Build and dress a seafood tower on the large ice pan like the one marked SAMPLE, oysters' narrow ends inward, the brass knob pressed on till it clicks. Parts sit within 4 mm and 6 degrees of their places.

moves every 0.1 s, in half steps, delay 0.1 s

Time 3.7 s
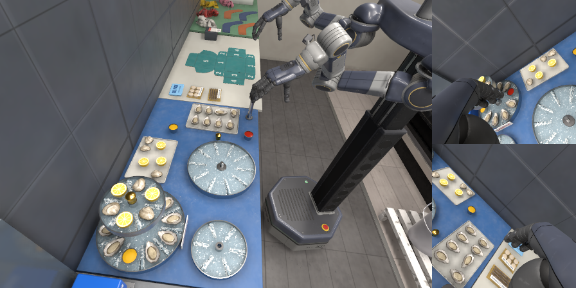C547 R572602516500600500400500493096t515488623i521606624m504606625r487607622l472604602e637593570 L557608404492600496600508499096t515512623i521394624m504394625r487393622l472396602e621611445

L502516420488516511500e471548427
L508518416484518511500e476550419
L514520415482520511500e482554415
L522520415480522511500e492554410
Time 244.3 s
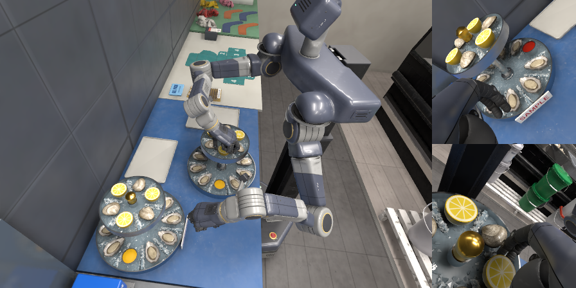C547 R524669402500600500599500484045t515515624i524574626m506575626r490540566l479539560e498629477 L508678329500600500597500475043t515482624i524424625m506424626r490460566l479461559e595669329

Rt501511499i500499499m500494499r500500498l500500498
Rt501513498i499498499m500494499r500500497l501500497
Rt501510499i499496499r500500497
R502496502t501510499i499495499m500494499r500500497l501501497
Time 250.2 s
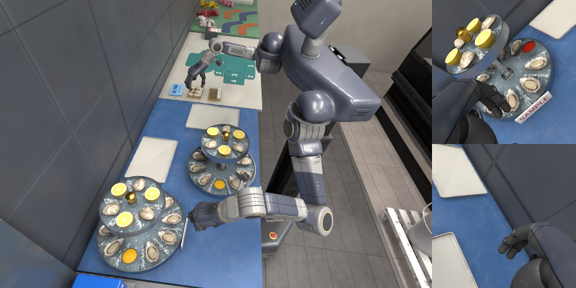C547 R490677522500600500410500457055t515512624i524581625m506582625r490540566l479539559e585643554 L508677329500600500597500475043t514482624i524424625m506424626r490460566l479461559e595669329

hold
hold
hold
hold
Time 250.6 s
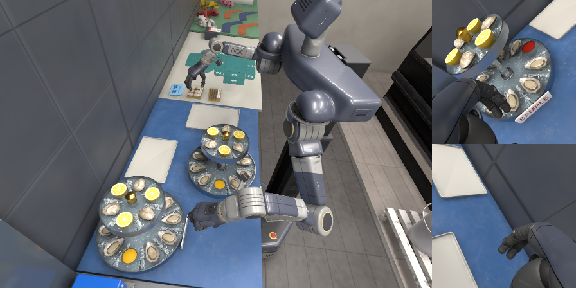C547 R490677522500600500410500457055t515512624i524581625m506582625r490540566l479539559e585643554 L508677329500600500597500475043t514482624i524424625m506424626r490460566l479461559e595669329

hold
hold
hold
hold
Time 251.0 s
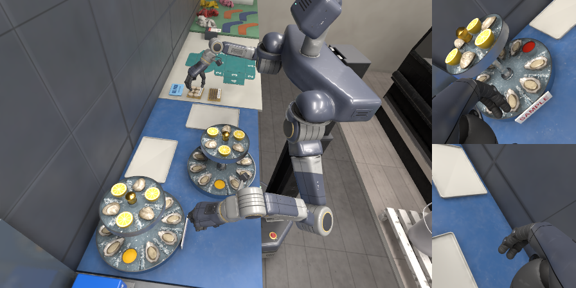C547 R490677522500600500410500457055t515512624i524581625m506582625r490540566l479539559e585643554 L508677329500600500597500475043t515482624i524424625m506424626r490460566l479461559e595669329

done
